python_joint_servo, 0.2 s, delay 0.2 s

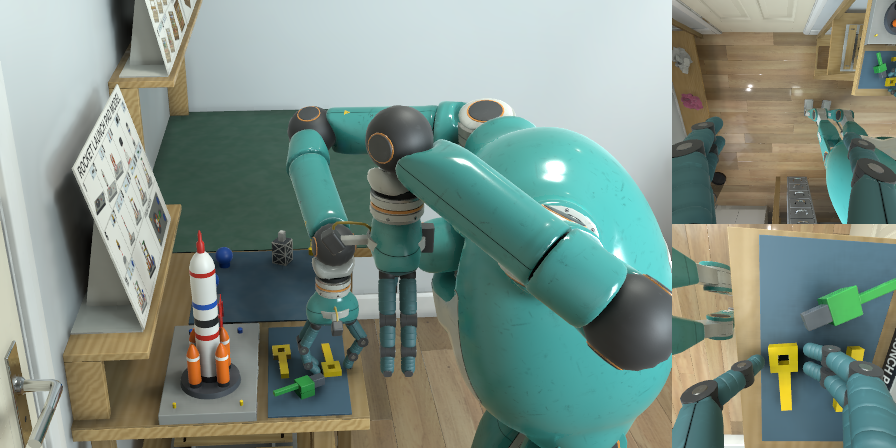R joints 96 38 -93 119 76 -73 95, 330 -28 24, 2 0 -100, 99 15 2, 42, tips 0 -30 145, 12 29 147, -12 29 147. L joints 129 117 -78 124 -56 113 -50, 259 391 369, 0 0 -100, 0 -100 0, 126, tips 0 75 145, 12 -74 147, -12 -74 147. Torso joints 462. Base. Camera 338 1277 941, -1 -90 -44, -100 1 0
right.servo_j([1.668, 0.661, -1.616, 2.083, 1.331, -1.269, 1.665])
right.gripper.move(0.042)
right.move_thumb(0.000, -0.030, 0.145)
right.move_index(0.012, 0.029, 0.147)
right.move_middle(-0.012, 0.029, 0.147)
left.servo_j([2.253, 2.048, -1.368, 2.168, -0.973, 1.973, -0.865])
left.gripper.move(0.126)
left.move_thumb(0.000, 0.075, 0.145)
left.move_index(0.012, -0.074, 0.147)
left.move_middle(-0.012, -0.074, 0.147)
torso.move(0.462)
base.move(0.000, 0.000, 0.000)

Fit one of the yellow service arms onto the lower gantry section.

right.servo_j([1.660, 0.657, -1.621, 2.078, 1.321, -1.265, 1.665])
right.gripper.move(0.029)
right.move_thumb(0.000, -0.022, 0.145)
right.move_index(0.012, 0.024, 0.147)
right.move_middle(-0.012, 0.023, 0.147)
